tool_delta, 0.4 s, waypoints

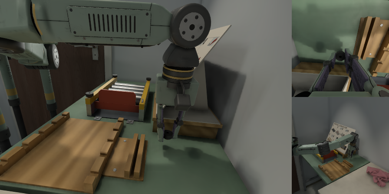R 73 212 314, 1 99 10, -100 1 1, 25. Base. Camera 268, 3 36 93, 100 -7 0

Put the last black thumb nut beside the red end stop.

R459560464495499464490 B500500500
